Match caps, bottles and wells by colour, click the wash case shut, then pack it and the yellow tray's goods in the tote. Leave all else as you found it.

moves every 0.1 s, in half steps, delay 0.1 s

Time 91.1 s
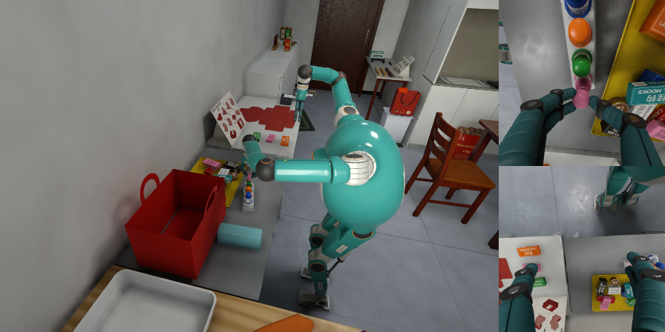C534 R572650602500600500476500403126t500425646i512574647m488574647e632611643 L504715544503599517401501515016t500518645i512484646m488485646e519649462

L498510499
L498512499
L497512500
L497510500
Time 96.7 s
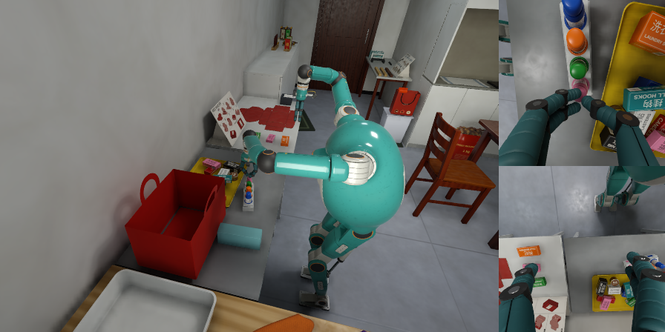C534 R572650602500600500476500403126t500425646i512574647m488574647e632611643 L503715544500600500401500515000t500506643i512492645m488493645e521646473

Lt500507503i500496502m500496502
hold
hold
hold
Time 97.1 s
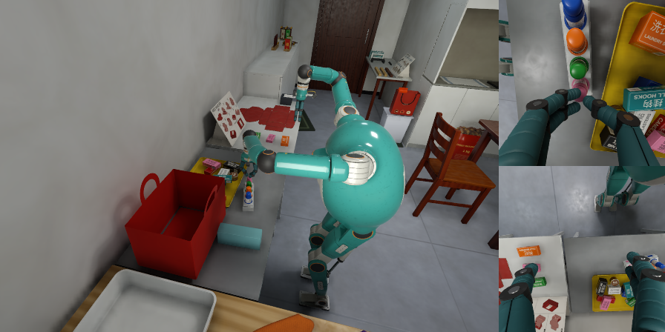C534 R572650602500600500476500403126t500425646i512574647m488574647e632611643 L503715544500600500401500515003t500511645i512490646m488491646e521646473

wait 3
L498500499
hold
hold
L501506498
L501514498
L500520500
L500522500
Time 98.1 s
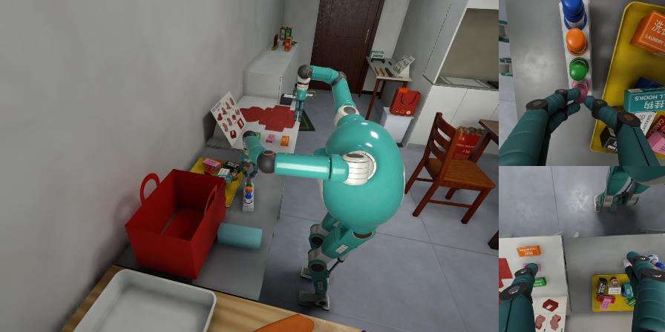C534 R572650602500600500476500403126t500425646i512574647m488574647e632611643 L502716544500600500401500514003t500511645i512490646m488491646e521647472

L498522499
L500526497
L500526497t500498500i500501500m500494504
L500526497t500494498i500503499m500497503
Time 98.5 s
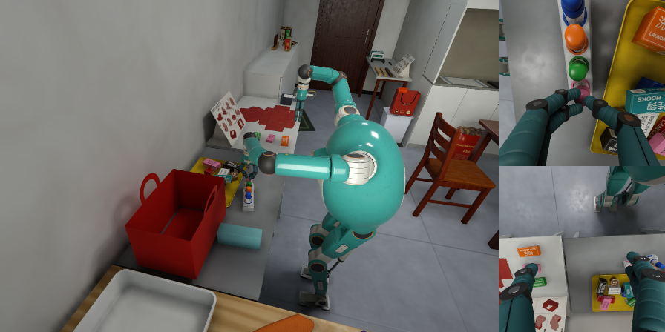C534 R573650602500600500476500403126t500425646i512574647m488574647e632611643 L503718544500600501401500515002t500512645i512490646m488495643e521648473

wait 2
L499528494
L499530494
L498532496
hold
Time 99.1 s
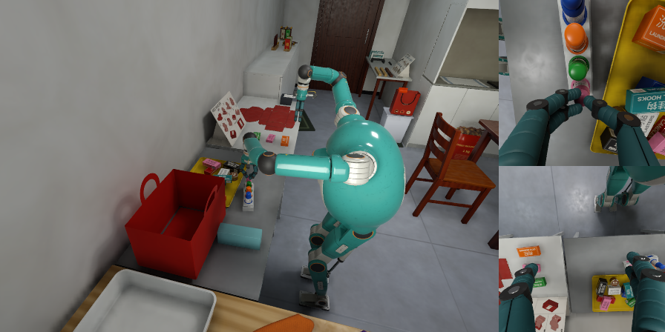C534 R573650602500600500476500403126t500425646i512574647m488574647e632611643 L503718544500600501401500515001t500511645i512491646m488494643e521648473

hold
hold
hold
L499536494
L499538494
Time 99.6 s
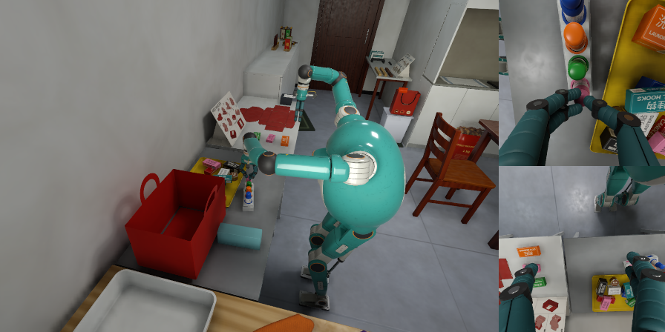C534 R573650602500600500476500403126t500425646i512574647m488574647e632611643 L502718544500600501401500515001t500511645i512491646m488494642e521648473

L502540494
hold
hold
hold
hold
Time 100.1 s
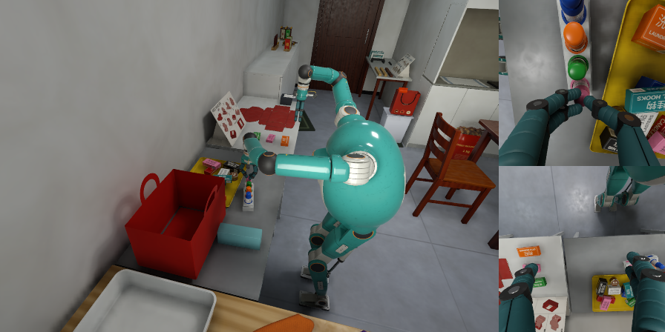C534 R573650602500600500476500403126t500425646i512574647m488574647e632611643 L502718544499600502401499515001t500511645i512491646m488494642e521649473

L500508497498500499500
L498480499500500500500
L496476502
L500484503t500503502i500498501m500498502
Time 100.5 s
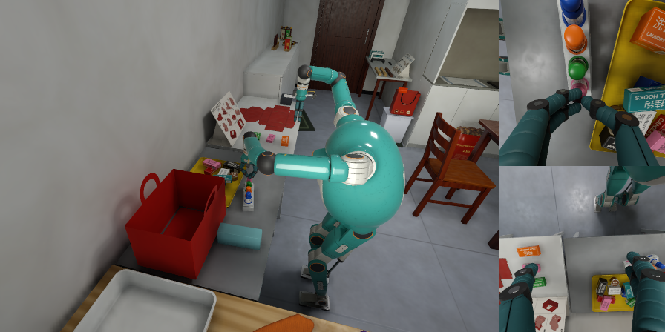C534 R572650602500600500476500403126t500425646i512574647m488574647e632612643 L502716544499600502401499515000t500507644i512492646m488492645e521648472

hold
hold
hold
Lt500501500
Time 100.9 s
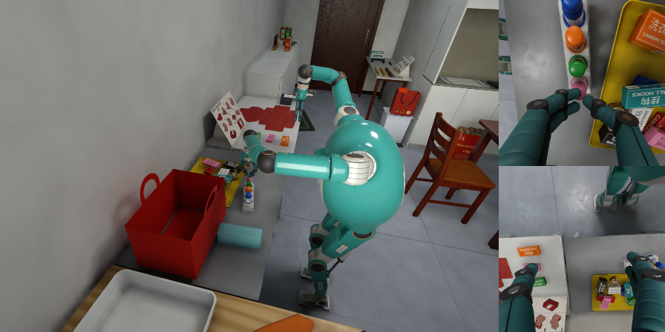C534 R572649602500600500476500403126t500425646i512574647m488574647e632611643 L502714545499600502401499515002t500510646i512491647m488490647e521646472

L501502498
hold
hold
R500500500 L500502477
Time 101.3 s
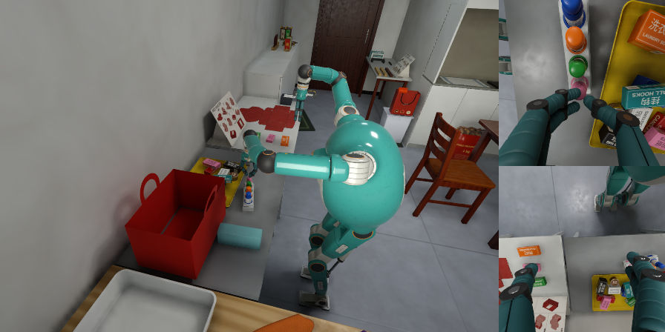C534 R572649602500600500476500403126t500425646i512574647m488574647e632611643 L502714544499600502401499515003t500511646i512490647m488490647e521646472

L499502456498500499500
L500502446
L502506450497500498500
L499514469
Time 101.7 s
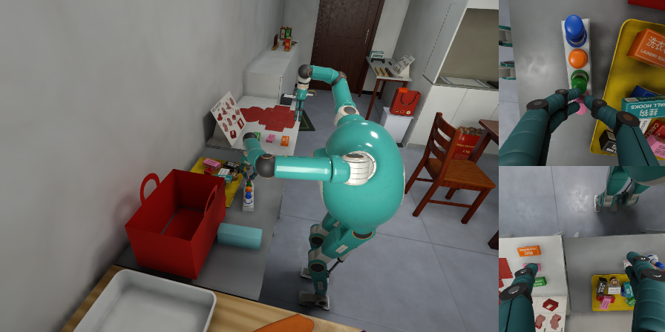C534 R572649602500600500476500403126t500425646i512574647m488574647e632611643 L502714535499600501401499514003t500511646i512490647m488490647e519646464

L499522492
L502526501
L502526501
L500530500
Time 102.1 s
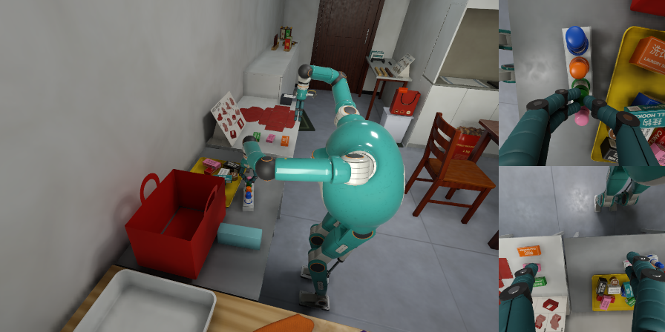C534 R573649602500600500476500403126t500425646i512574647m488574647e632611643 L503717533500600500401500515002t500511646i512490647m488492645e519647461

L498534499m500497502
Lm500496503
L498530499m500495505
L498518499t500495498i500504499m500496503
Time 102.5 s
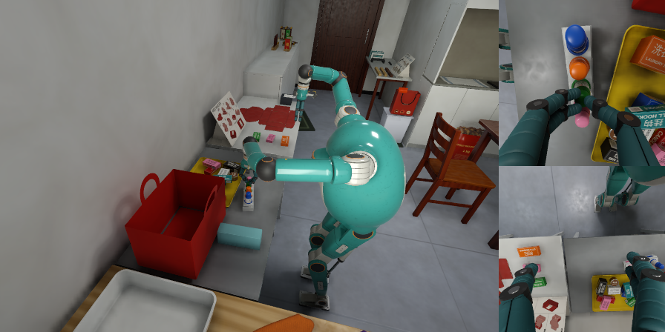C534 R573649602500600500476500403126t500425646i512574647m488574647e632611643 L503718533500600501401500515003t500512645i512490647m488493643e519648461

L498504499t500494497m500498502
L497490500t500494498
L499480494i500502499
L500480459t500504502i500496501m500499502
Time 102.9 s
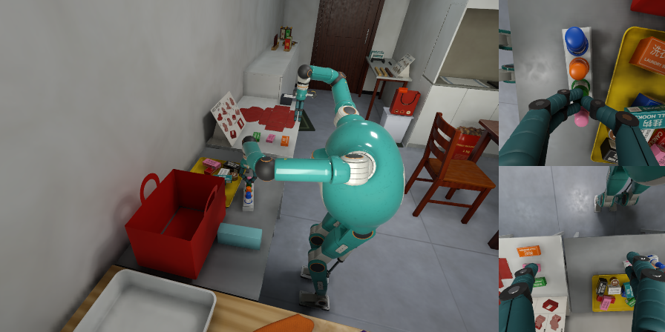C534 R572649602500600500476500403126t500425646i512574647m488574647e632611643 L502717533500600500401500515000t500507643i512494646m488491645e519647461

L497494426i500496501
L498510442
L499520482
L502526501
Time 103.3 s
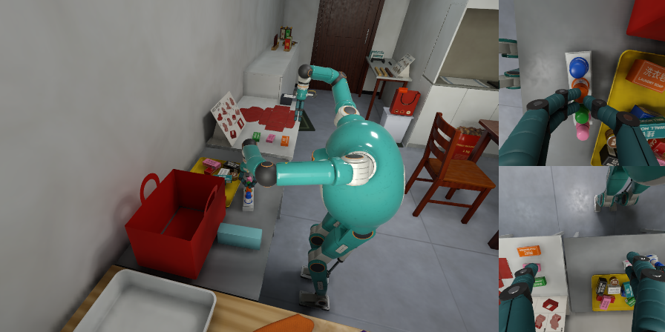C534 R572649602500600500476500403126t500425646i512574647m488574647e632611643 L502716521500600500401500514003t500511645i512491646m488490647e518645450

L500526503
L501530498
L500534497m500496503
L500534497m500495504
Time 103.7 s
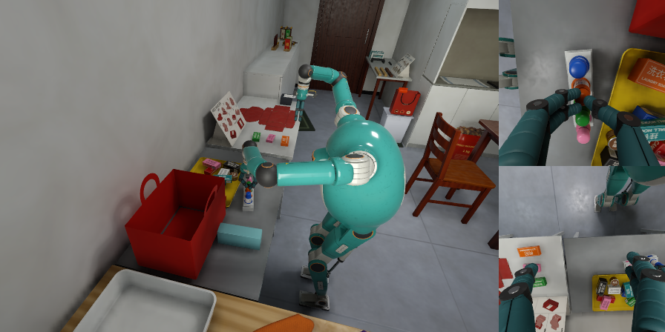C534 R573649602500600500476500403126t500425646i512574647m488574647e632611643 L502718522500600501401500515002t500511645i512490646m488493644e518647450

L498530496t500499500i500501500m500494504
L499518494t500495498i500504498m500498502
L499506494
L500492497i500503499
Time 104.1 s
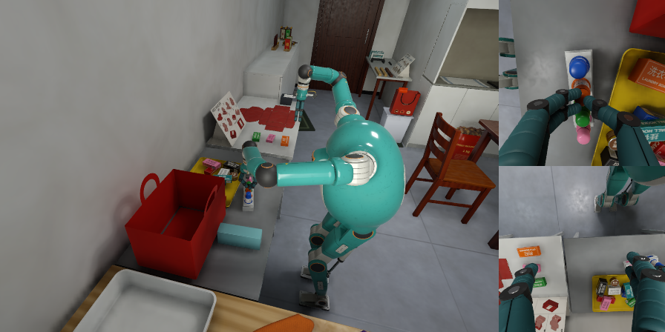C534 R573650602500600500476500403126t500425646i512574647m488574647e632611643 L502718522500600501401500515001t500510645i512492646m488492644e518647450

L498480493m500500501
L497480459i500501500m500501500
L497492426t500504502i500496501m500499501
L499510443
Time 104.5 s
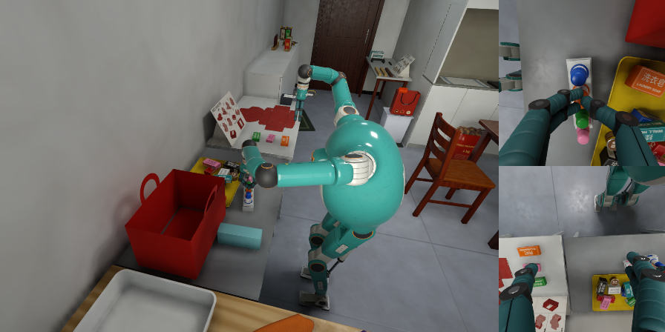C534 R572649603500600500476500403126t500425646i512574647m488574647e632611643 L502715516500600500401500514000t500507643i512494645m488491645e518645446

L501520480
L500526500i500498501
L500526503
L501528498m500498502
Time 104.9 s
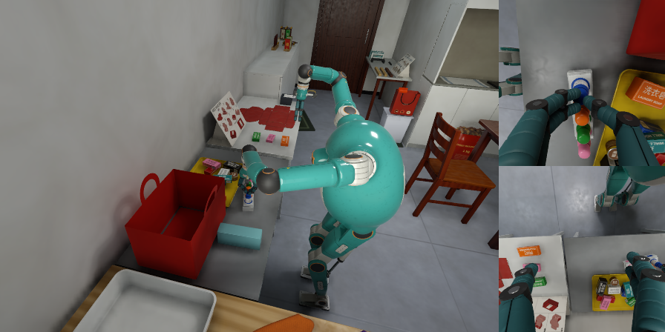C534 R572649602500600500476500403126t500425646i512574647m488574647e632611643 L502717511500600500401500515001t500511645i512490646m488493644e519646440

L500532497m500495504
L500534497
L500528497t500495498i500501500m500496503
L500518497t500489495i500505498m500500501
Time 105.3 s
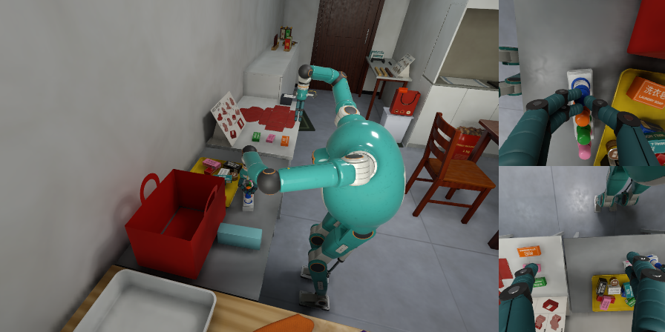C534 R573649602500600500476500403126t500425646i512574647m488574647e632611643 L502718511500600501401500515001t500512645i512492645m488495643e519646440

L500504497t500486494i500508497m500503500
L498490499t500491496i500505498m500500501
L500478500t500499500i500500501m500497502
L500480500t500507503i500495503m500495503
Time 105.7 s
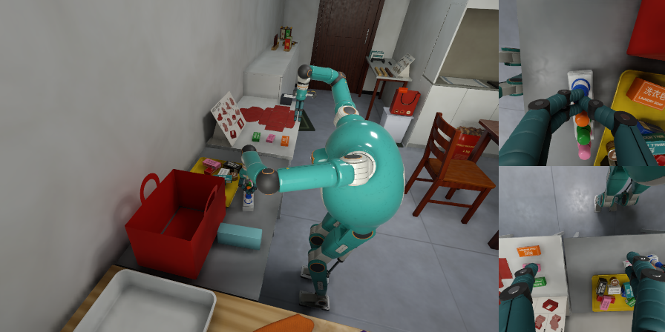C534 R572649602500600500476500403126t500425646i512574647m488574647e632611643 L502717511501600500401501515000t500504642i512495644m488495644e519646440

L500492500
L500500500500500500500
hold
Li500499500
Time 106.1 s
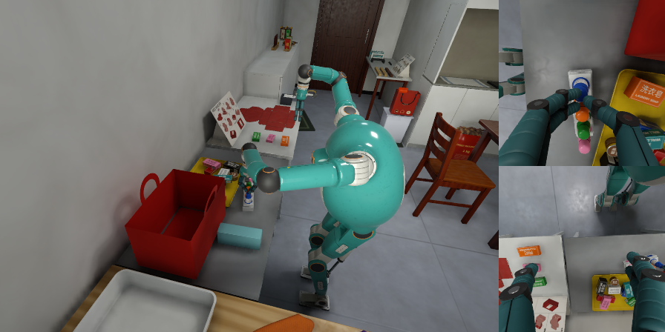C534 R572649602500600500476500403126t500425646i512574647m488574647e632611643 L502715511500600500401500515002t500510645i512491647m488490647e519644439

hold
L500498500500502500500t500507500i500493500m500493500
L498488496500506500500t500515500i500485500m500485500
L497482488500512500500t500522500i500478500m500478500
L496482476500522500500t500526500i500474500m500474500
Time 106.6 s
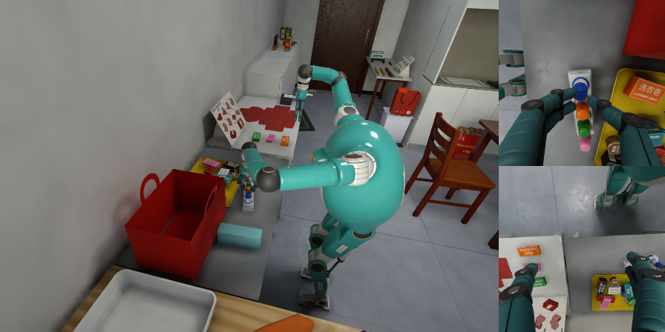C534 R572649602500600500476500403126t500425646i512574647m488574647e632611643 L502713510500600500402500518022t500520645i512481647m488481647e519644439

L495486468500530500500t500521500i500478500m500478500
L494488462500534500500
L496492461500534500500
L495494458500536500500e510484465
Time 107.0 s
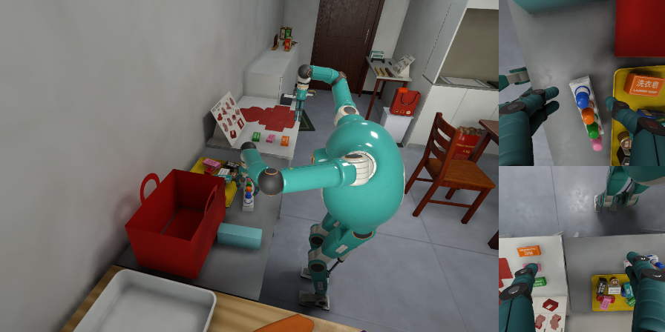C534 R572649602500600500476500403126t500425646i512574647m488574647e632611643 L500709503500600500408500540069t500544646i512457647m488457647e520641433

L492494455500536500500
L492494450500536500500
L491498447500536500500
L489498443500536500500
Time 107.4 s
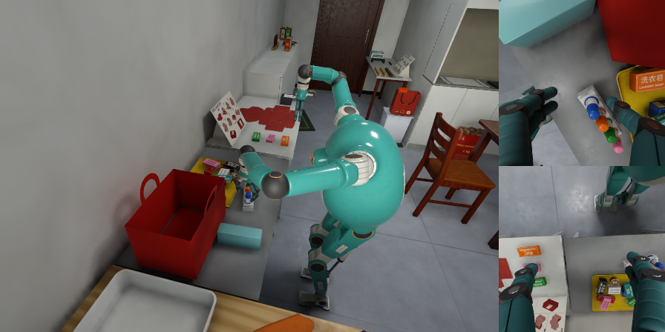C534 R572649602500600500476500403126t500425646i512574647m488574647e632611643 L499708492500600500423500563071t500545646i512456647m488456647e523638424

L489498440500534500500
L490500438500534500500
L492502440500536500500
L491504444499538502500
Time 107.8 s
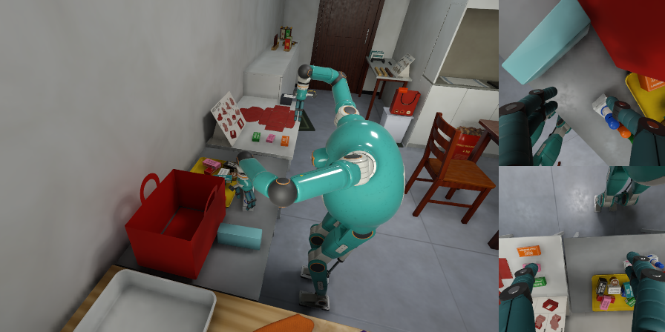C534 R572649602500600500476500403126t500425646i512574647m488574647e632611643 L497708479500600501442499582071t500545646i512456647m488456647e528637414

L490508448497536500500
L492510453498536499500
L492510455500536500500
L494512459500536500500
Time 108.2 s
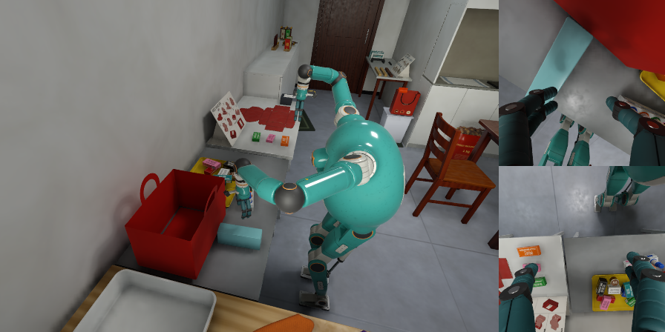C534 R572649602500600500476500403126t500425646i512574647m488574647e632611643 L495709468501600500467500595071t500545646i512456647m488456647e532636406

L494514462500536500500
L494516462500536500500
L495516465500536500500
L495518465499536502500
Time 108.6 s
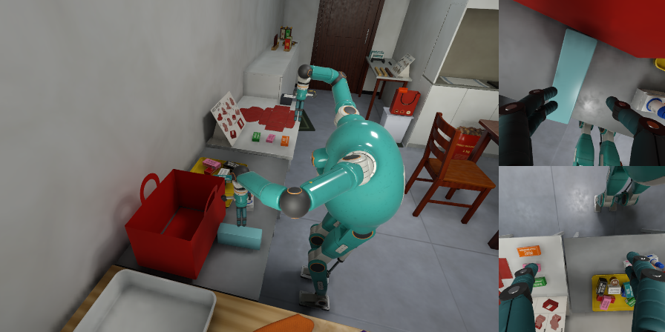C534 R572649602500600500476500403126t500425646i512574647m488574647e632611643 L494712459501600500494500600071t500545646i512456647m488456647e536636401

L495524468499532502500
L496532476500524500500
L497532485500516500500
L499520494
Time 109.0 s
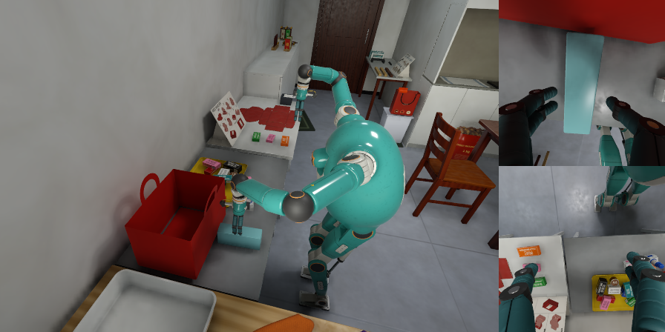C534 R572649602500600500476500403126t500425646i512574647m488574647e632611643 L493718453500600500516500599071t500545646i512456647m488456647e538638399

L501508498
L500502500
hold
hold
L502514501e498500503
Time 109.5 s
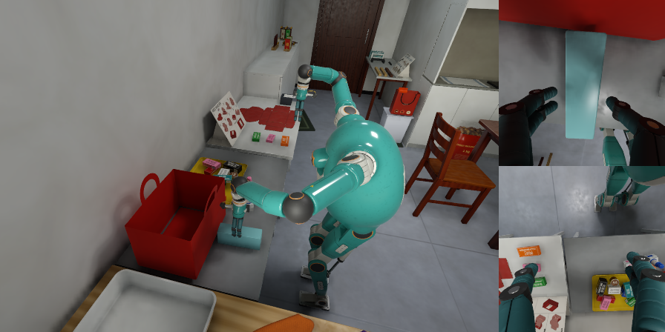C534 R572649602500600500476500403126t500425646i512574647m488574647e632611643 L493720453500600500518500598071t500545646i512456647m488456647e538639399

L503530502e496506505
L503542502
L503548500501500498500
L501540498
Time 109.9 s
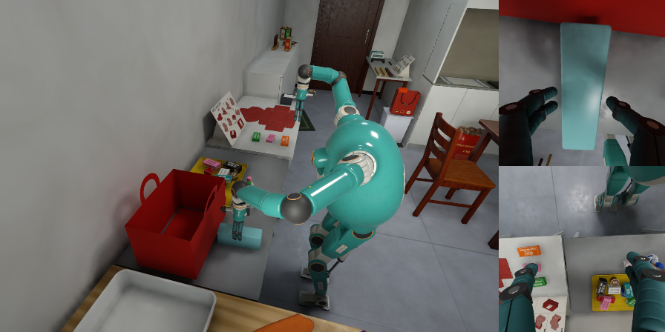C534 R572649602500600500476500403126t500425646i512574647m488574647e632611643 L493727453500600500518500598071t500545646i512456647m488456647e537641400

L500526500
L502512501
L502504501
hold
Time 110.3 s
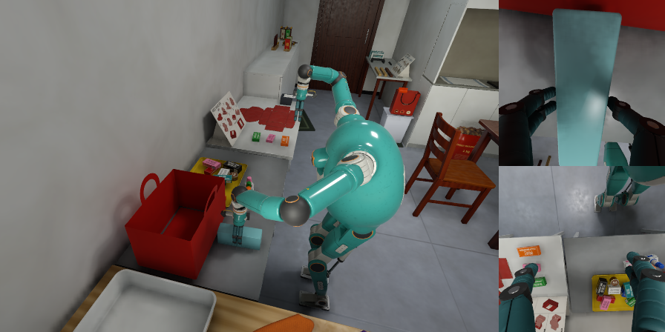C534 R572649602500600500476500403126t500425646i512574647m488574647e632611643 L493732453501600500518500598071t500545646i512456647m488456647e537644400

hold
Lt500496500i500504500m500504500
Lt500495500i500505500m500505500
Lt500495500m500505500
Lt500495500i500505500m500505500
Lt500495500i500505500m500505500
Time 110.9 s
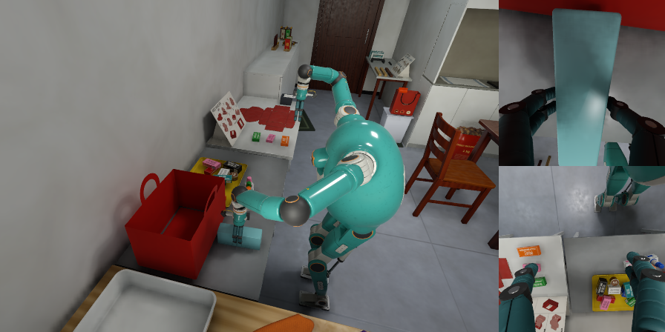C534 R572649602500600500476500403126t500425646i512574647m488574647e632611643 L493732453501600500518500598063t500541646i512460647m488460647e537644400

Lt500495500i500505500m500505500
Lt500495500i500505500m500505500
Lt500499500i500501500m500501500
Lt500487497i500510498m500509498
Lt500475493i500519496m500519496
L500498500t500466488i500526493m500526493
L500486500500502500500
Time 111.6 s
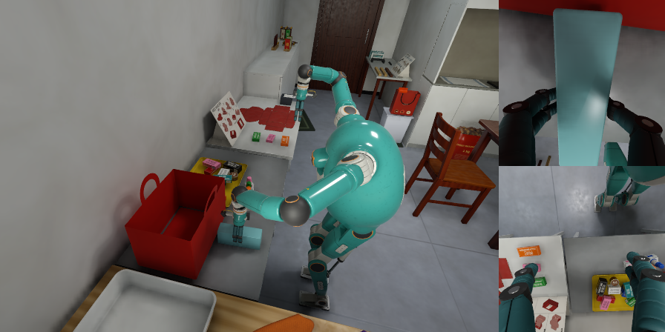C534 R572649602500600500476500403126t500425646i512574647m488574647e632611643 L493732453501600500518500598053t500535645i512465647m488465647e537644400

L500472503500504500500i500527493m500527493
L506460518500512500500
L512452533500522500500
L515448542500530500500
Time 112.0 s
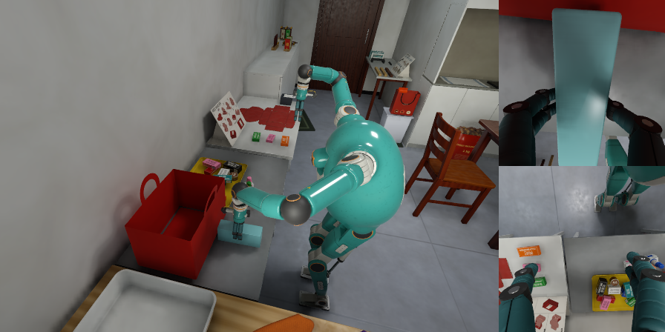C534 R572649602500600500476500403126t500425646i512574647m488574647e632611643 L494726455501600500522500597052t500534645i512465647m488465646e537642400

L515450548500536500500
L515454555500536500500
L515456561500536500500
L515458568500536500500
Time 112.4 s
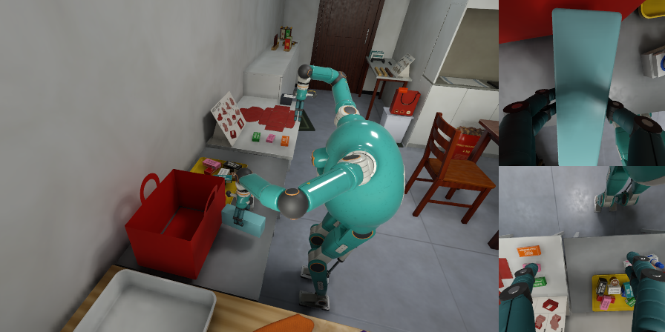C534 R572649602500600500476500403126t500425646i512574647m488574647e632611643 L497716465500600500546500589052t500534645i512465647m488465646e534638403

L512462571500534500500e471488543
L511462576500534500500
L510464580500536500500
L511464583500536500500
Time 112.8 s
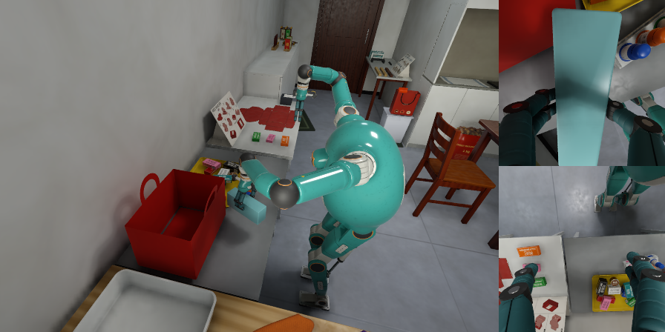C534 R572650602500600500476500403126t500425646i512574647m488574647e632611643 L500707481500600500568500573052t500534645i512465647m488465646e528636413

L509468584500536500500
L509472584500536500500
L508474583501534498500
L506476579501534498500
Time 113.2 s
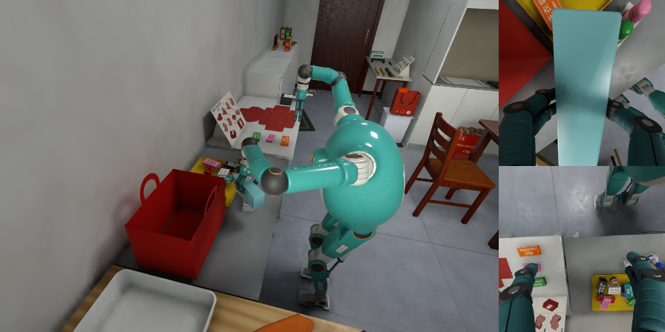C534 R572649602500600500476500403126t500425646i512574647m488574647e632611643 L502700499500600500586500551052t500534645i512465647m488465646e522636428

L507482575502536501500
L505490571502536501500
L503498564500536500500
L499508556500534500500
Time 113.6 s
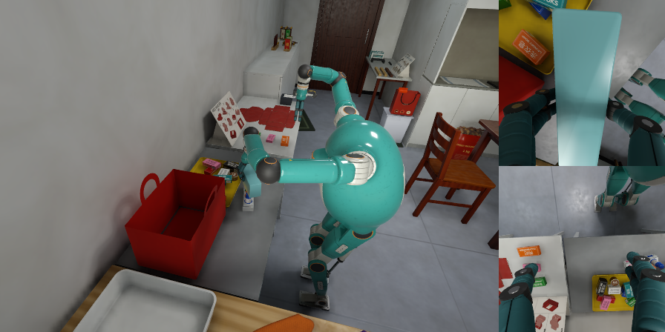C534 R572649602500600500476500403126t500425646i512574647m488574647e632611643 L504696516501600500597499526052t500534645i512465647m488465646e518635443

L497522546502534501500
L498534534502528501500
L500540523500518500500
L500528510500508500500
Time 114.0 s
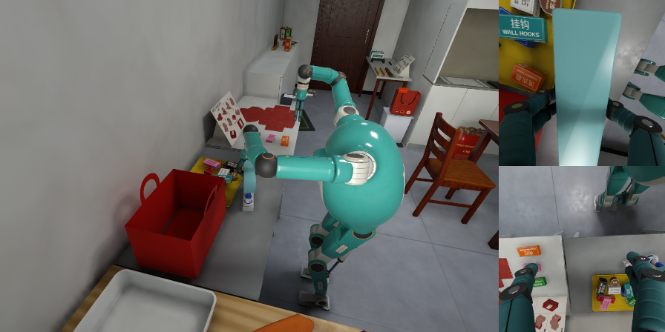C534 R572649602500600500476500403126t500425646i512574647m488574647e632611643 L503700527501600500600499501052t500534645i512465647m488465646e518638454

L499512502
hold
hold
hold
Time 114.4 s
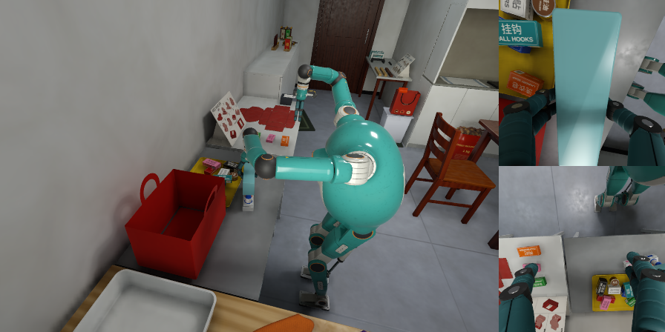C534 R572649602500600500476500403126t500425646i512574647m488574647e632611643 L503704528501600500600499498052t500534645i512465647m488465646e518641455

L503516500
L503532500499502502500
L503550500
L500558500e502524504
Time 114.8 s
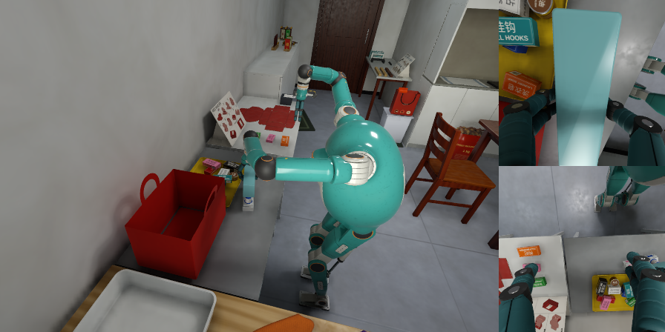C534 R572649602500600500476500403126t500425646i512574647m488574647e632611643 L503709528500600499600500497052t500534645i512465647m488465646e518642455

L500552500
L500536500
L501522498
L500510500
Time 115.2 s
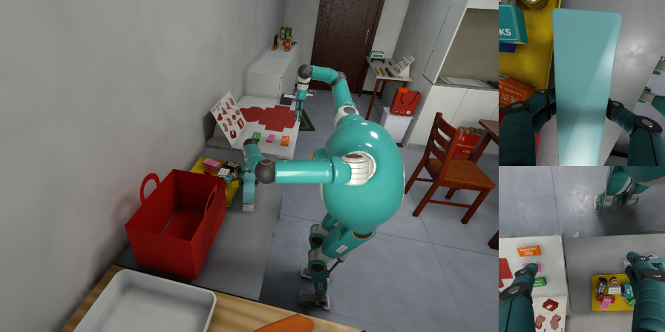C534 R572649602500600500476500403126t500425646i512574647m488574647e632611643 L503719528500600499600500497052t500534645i512465647m488465646e518647456

hold
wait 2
L500502500
L500506500
L500510500
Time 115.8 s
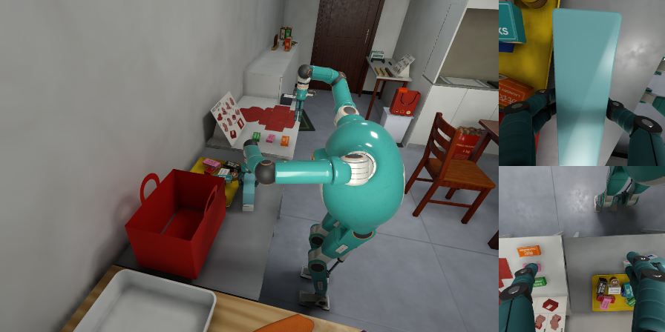C534 R572649602500600500476500403126t500425646i512574647m488574647e632611643 L503720528500600499600500497052t500534645i512465647m488465646e518648457

L500510500
L500510500500498500500
L500510500
L500512500
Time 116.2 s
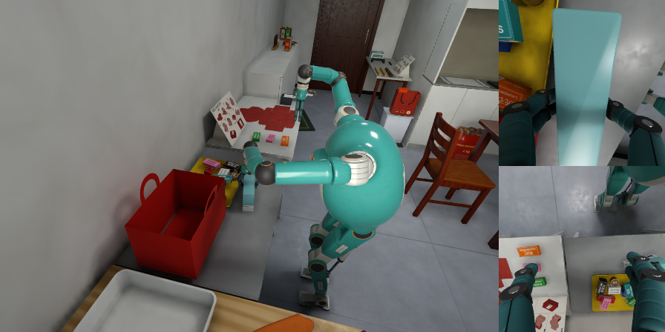C534 R572649602500600500476500403126t500425646i512574647m488574647e632611643 L503722528500600499600500498052t500534645i512465647m488465646e519650457

L500512500
L500510500
L500510500
L501514498
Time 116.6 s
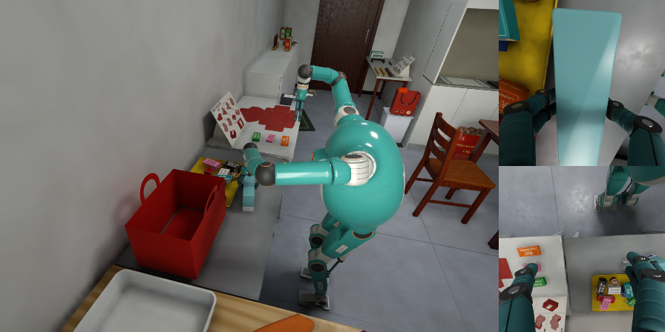C534 R572649602500600500476500403126t500425646i512574647m488574647e632611643 L503724528500600499600500498052t500534645i512465647m488465646e519651457

L500500500
hold
L500500500
hold
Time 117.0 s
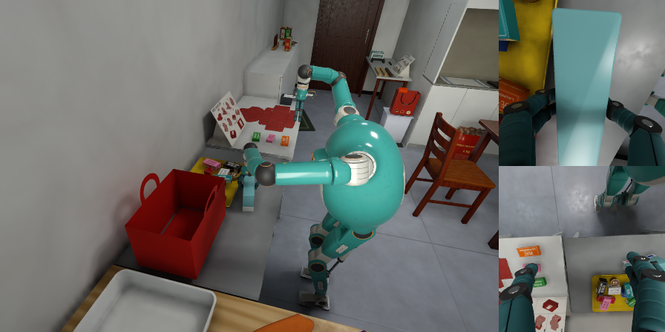C534 R572650602500600500476500403126t500425646i512574647m488574647e632611643 L503724528500600499600500498052t500534645i512465647m488465646e519651457

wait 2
L500504500
L500510500
L501514498
L501518498
